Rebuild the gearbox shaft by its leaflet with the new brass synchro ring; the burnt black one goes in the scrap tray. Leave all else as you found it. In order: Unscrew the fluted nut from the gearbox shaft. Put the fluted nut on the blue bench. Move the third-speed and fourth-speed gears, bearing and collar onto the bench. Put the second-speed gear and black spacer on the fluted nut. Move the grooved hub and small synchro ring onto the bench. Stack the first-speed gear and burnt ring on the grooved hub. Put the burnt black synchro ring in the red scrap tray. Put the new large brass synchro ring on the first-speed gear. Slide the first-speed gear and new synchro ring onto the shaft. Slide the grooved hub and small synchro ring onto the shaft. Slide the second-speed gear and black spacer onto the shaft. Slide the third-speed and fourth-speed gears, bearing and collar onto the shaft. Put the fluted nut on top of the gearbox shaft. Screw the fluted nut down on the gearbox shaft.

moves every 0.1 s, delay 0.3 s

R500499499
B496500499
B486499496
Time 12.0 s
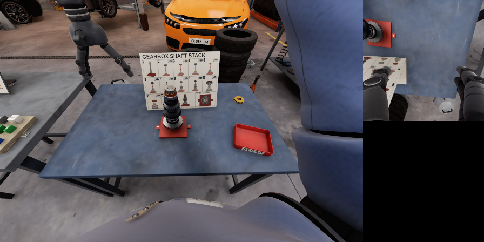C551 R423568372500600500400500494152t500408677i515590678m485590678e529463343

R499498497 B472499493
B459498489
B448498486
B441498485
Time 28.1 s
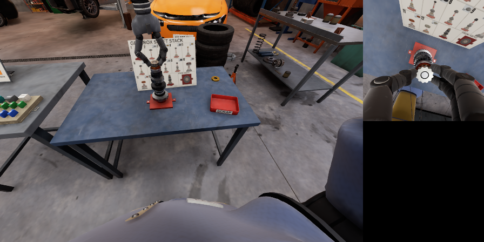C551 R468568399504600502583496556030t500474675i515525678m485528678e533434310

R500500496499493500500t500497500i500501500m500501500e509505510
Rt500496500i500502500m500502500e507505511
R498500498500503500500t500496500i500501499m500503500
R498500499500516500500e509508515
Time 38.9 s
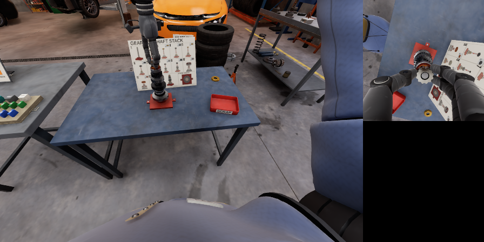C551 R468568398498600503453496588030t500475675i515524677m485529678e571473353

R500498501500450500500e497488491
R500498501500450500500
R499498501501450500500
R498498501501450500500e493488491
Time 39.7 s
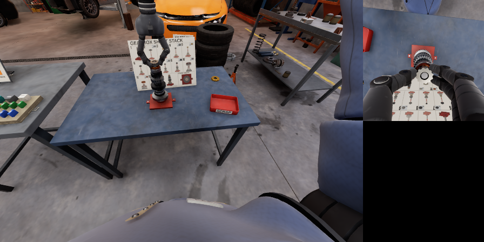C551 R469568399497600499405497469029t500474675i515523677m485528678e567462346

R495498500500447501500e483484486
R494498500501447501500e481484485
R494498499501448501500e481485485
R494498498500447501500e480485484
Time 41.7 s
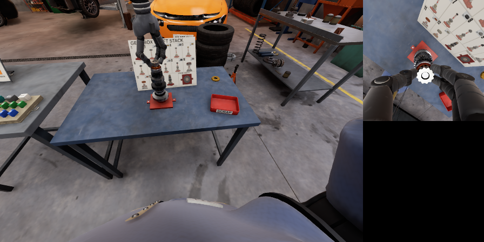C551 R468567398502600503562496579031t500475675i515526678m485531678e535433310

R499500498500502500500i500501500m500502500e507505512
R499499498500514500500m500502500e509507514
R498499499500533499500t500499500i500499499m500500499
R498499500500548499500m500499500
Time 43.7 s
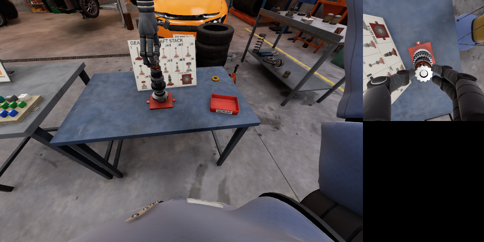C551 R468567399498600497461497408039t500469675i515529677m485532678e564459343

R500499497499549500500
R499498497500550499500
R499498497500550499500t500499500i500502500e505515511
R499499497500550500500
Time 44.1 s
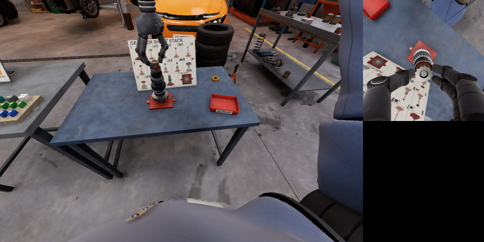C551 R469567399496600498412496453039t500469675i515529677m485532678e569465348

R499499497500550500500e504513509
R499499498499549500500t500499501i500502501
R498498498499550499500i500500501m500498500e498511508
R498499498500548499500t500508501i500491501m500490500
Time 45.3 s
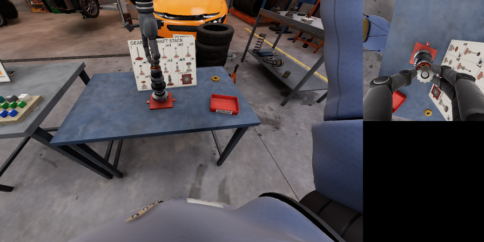C551 R468567398499600503459497591030t500475675i515526677m485528678e570472353

hold
R500497498
Rt500517494i500486496m500482495
Rt500520492i500484494m500480493
Rt500521492i500482494m500478493
Re499498499
R500498499500485500500e498489492
R500498499500465500500
R500497499501453500500e499487490
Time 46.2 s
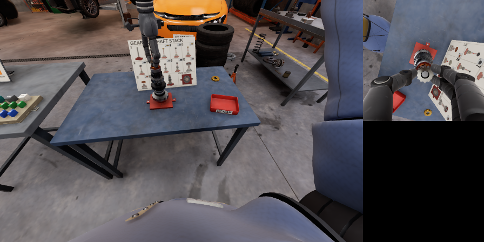C551 R468567398499600503458497591030t500475676i515526677m485528678e570471353

R500498500500449500500
R500498500500448500500e497488491
R499498500500449501500
R499498500500449501500e494487490
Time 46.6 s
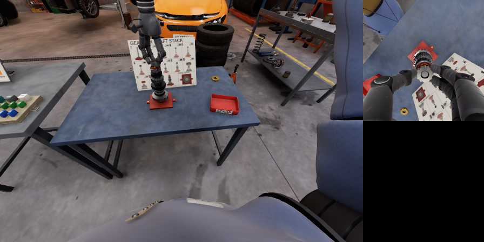C551 R469567398497600502415497552030t500474676i515525677m485528678e570465348

R498498500500449500500
R497498500501449500500
R497498500501449501500e489487489
R497498500500449501500t500523491i500485495m500481493
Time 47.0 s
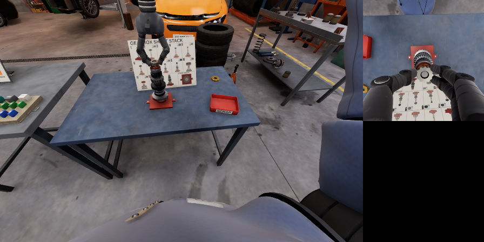C551 R469567399497600499402497480030t500474676i515525677m485527678e567459344

R497498500500448501500
R496498499500447501500e483485486
R496498499500446501500e479484483
R495498498500446500500e478485483
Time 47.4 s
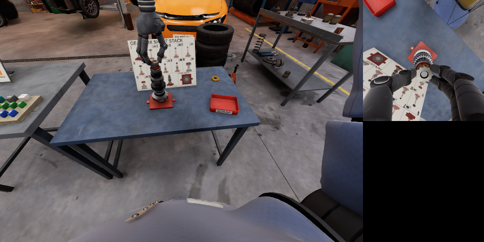C551 R469567399498600497442496419030t500473676i515524677m485526678e561453338

R495498497500446501500e479486484
R495498497500445501500e478485482
R495498496500444501500
R495498496500444500500
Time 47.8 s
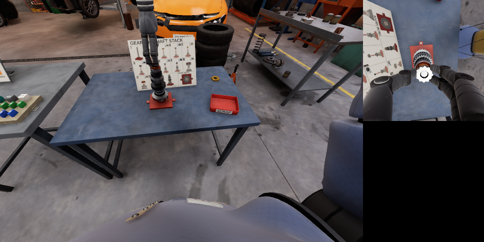C551 R468567400501600496516496401030t500473676i515524677m485526678e553446330

R496498495500444500500
R496498495500444501500e478488479
R497498495500444501500
R497498494500443500500
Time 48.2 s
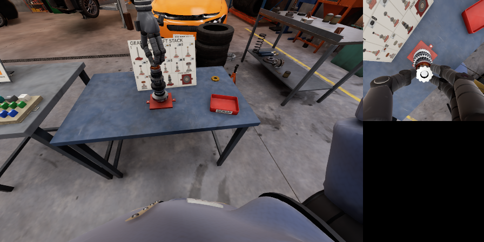C551 R468567399503600498583496444030t500474676i515525678m485526678e543440321

R498498494500445500500
R498498494499447501500e487494487
R499498494499448501500e496497494
R500499495500449500500e502499500
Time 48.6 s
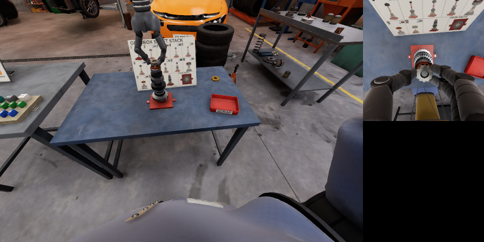C551 R468566399504600501598496522029t500474676i515526678m485527678e534434311

R500498495500452500500e505500502
R500497496499464500500e507501505
R500496497499478500500e509503507
R500497497500491500500
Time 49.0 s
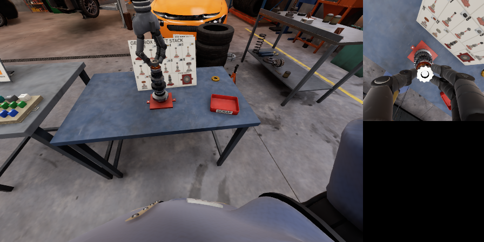C551 R468567398502600503558496582029t500475676i515526678m485527678e534433309

R499498497500498500500
hold
hold
R499493497e506502506
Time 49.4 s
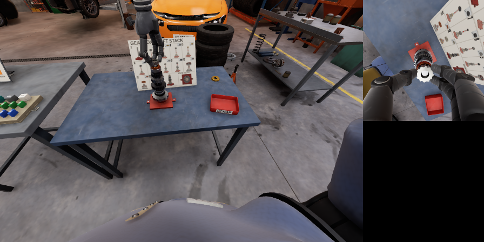C551 R468566398502600503540496592029t500475676i515526678m485527678e536433309

R499486497e512503508
R499479497e514502507
R496476496500504500500t500518493i500484495m500481494e511502506
R488480493500522500500t500513495i500488496m500485495e506505510
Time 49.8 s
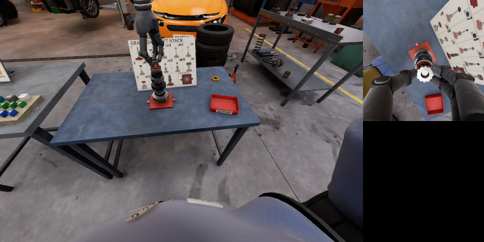C551 R468563398502600503540496592029t500475676i515526678m485527678e539433310

R479487487500541499500t500517493i500485495m500483494e499508513
R472494483499547499500t500520492i500484494m500481493e491508511
R469497480500543499500t500522491i500483494m500481493
R468499478500540499500
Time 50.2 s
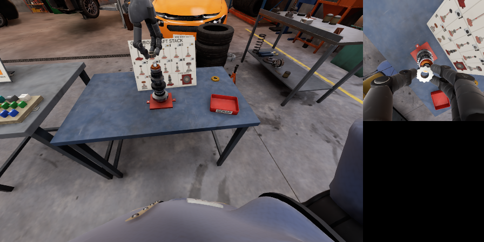C551 R464556395502600503566497575030t500474676i515525677m485527678e543434313

R466500477500543500500i500484495
R463502476500547500500
R463509475500548500500
R464515476500547500500
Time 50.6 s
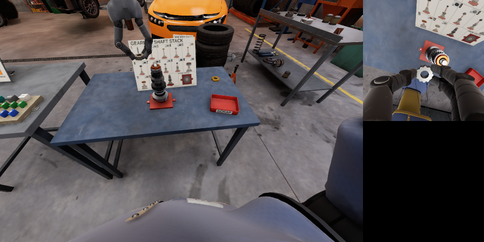C551 R451555387503600501597497522029t500474676i515525677m485527678e539438318

R468522479500547500500
R474529482499547500500e489532533
R478535485499547500500
R484538488500547500500
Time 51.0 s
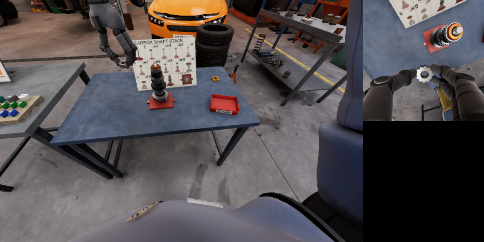C551 R436562377503600499589497455029t500474676i515525677m485527678e534447329

R488540491500547500500
R493542494500547500500e501542536
R496543496500547500500e503542533
R497543496500547500500e504543531
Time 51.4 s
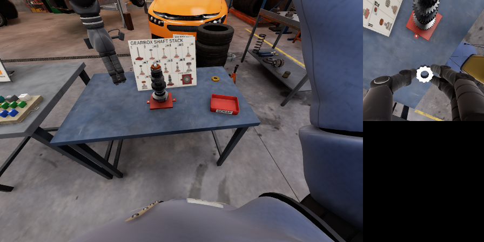C551 R429578372501600497540496408029t500474676i515525677m485527678e533463344

R498544498500548500500e504546530
R499544499500549500500e504547529
R500544498500549500500e504547526
R500544498500549500500e503546523
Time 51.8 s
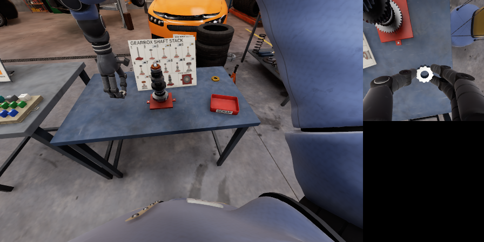C551 R428596372499600497472496404029t500474676i515525677m485527678e534480357

R500539499500549500500e502543520
R500530499500549500500e502538516
R500521499500544500500e501529511
R499511498500526500500e499512504
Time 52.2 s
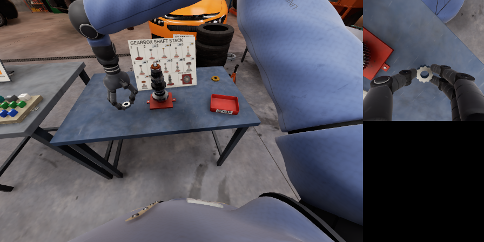C551 R428615371497600498416496446029t500474676i515525677m485527678e535499366

Re498498499
R499499498
hold
hold
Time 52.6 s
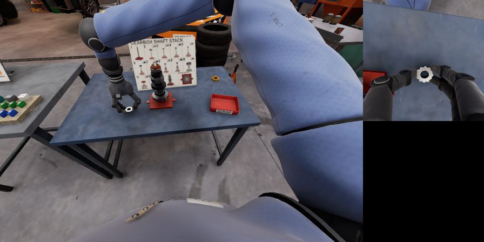C551 R428621371496600499401496484029t500474676i515525677m485527678e535505369

hold
hold
hold
R500499500
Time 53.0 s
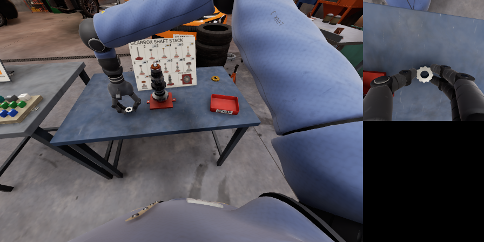C551 R428621371496600499401496484029t500474676i515525677m485527678e535504369

R500500500
hold
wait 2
R500502498
R500506498
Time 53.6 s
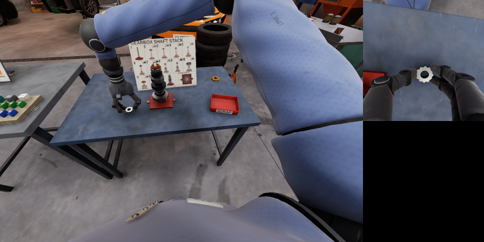C551 R428622371496600499401496484029t500474676i515525677m485527678e535505369

R500508499
R499508499
R499507498
R500506498t500517494i500488496m500485495
R500503499t500506498i500496499m500495499
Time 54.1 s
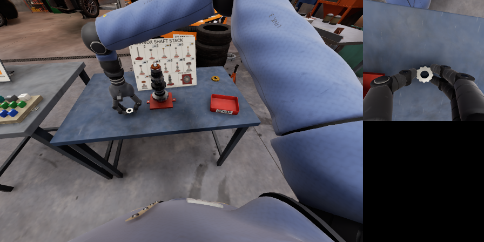C551 R428624371496600499401496484029t500474676i515525677m485527678e535507369

Rt500499500i500501500m500501500
Rt500497500i500502500m500502500
Rt500496500i500502500m500502500
Rt500495501i500503500m500503500
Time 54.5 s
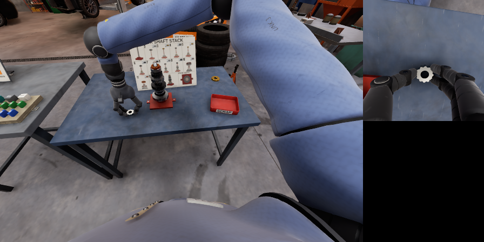C551 R428627371496600499401496484031t500474676i515526678m485528678e535508370

Rt500495501
Rt500495501
Rt500495501m500500499
Rt500495501
